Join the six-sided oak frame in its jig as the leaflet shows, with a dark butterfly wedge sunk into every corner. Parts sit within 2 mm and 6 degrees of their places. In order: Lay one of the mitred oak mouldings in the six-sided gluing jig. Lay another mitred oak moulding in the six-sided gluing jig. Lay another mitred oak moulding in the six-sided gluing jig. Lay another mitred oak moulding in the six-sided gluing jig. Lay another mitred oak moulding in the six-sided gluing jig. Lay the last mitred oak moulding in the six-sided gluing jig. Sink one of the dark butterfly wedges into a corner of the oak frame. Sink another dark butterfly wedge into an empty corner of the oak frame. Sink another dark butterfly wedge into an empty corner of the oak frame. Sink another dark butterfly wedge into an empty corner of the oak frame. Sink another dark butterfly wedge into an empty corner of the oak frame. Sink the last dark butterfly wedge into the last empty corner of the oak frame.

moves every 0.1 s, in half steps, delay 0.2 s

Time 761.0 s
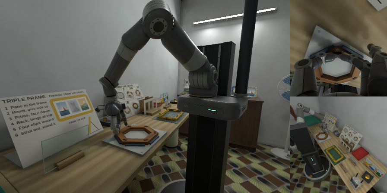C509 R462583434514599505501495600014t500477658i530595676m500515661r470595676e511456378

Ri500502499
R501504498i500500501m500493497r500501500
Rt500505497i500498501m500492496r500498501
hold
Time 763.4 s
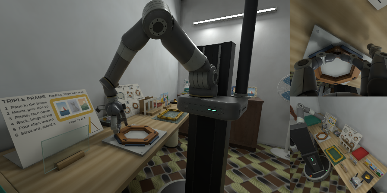C509 R462583435514599505501495600015t500477658i530594676m500515660r470594676e510456378

R501498503
R504498502
hold
R502502501
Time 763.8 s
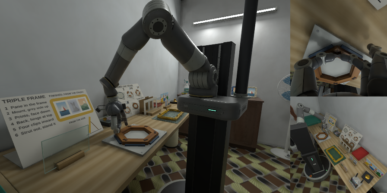C509 R462583435514599505501495600014t500477658i530594676m500515661r470594676e511455379

R502504501
R502504501
R500504500
R502502501
R504500500
hold
R503500499
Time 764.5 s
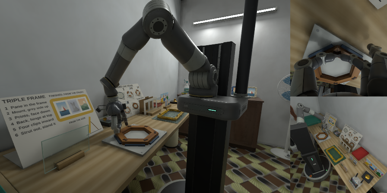C509 R463583435514599505501495600014t500477658i530594676m500515660r470594676e511455379

R502498496
R502500496
R501502498
R500504500
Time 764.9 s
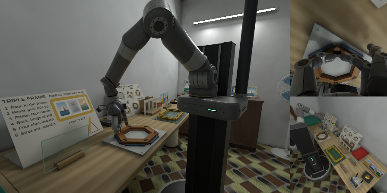C509 R463583435514599505501495600014t500477658i530594676m500515661r470594676e511455378

hold
R500504500
R498502499
R499500497
hold
R499498497
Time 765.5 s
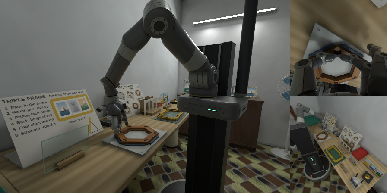C509 R463583435514599505501495600014t500477658i530594676m500515660r470594676e511455378

R499498497
R499500497
hold
R500502500m500493497
